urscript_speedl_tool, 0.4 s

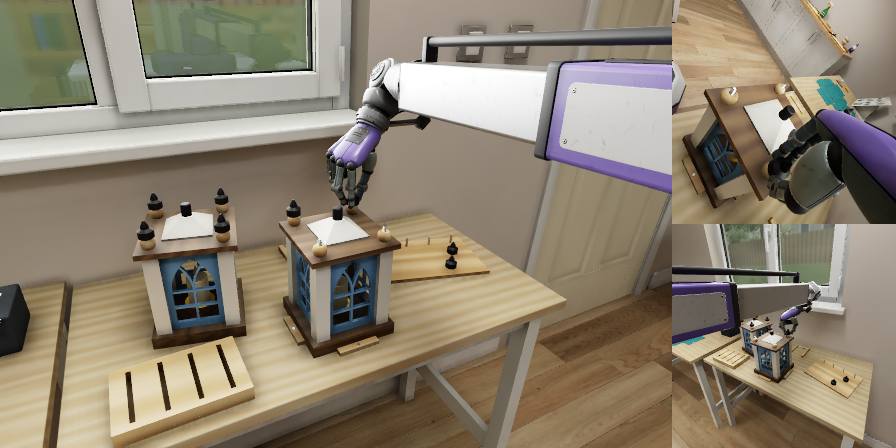R 36 323 765, -5 100 5, -64 0 -77, 17, tips 15 31 121, 24 63 123, 6 64 123, -9 31 76, -18 32 68. Base. Camera 550, 0 44 90, 100 -1 0

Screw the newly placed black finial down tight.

speedl(in_tool([0.000, 0.000, -0.001, 0.15, 0.01, 1.95]), a=5)
rq_move(250)
set_thumb([0.000, 0.000, 0.000])
set_index([-0.002, -0.004, 0.000])
set_middle([0.000, -0.003, -0.001])
set_ring([0.001, -0.003, -0.010])
set_little([0.001, -0.003, -0.012])
set_base([0.000, 0.000, 0.000])
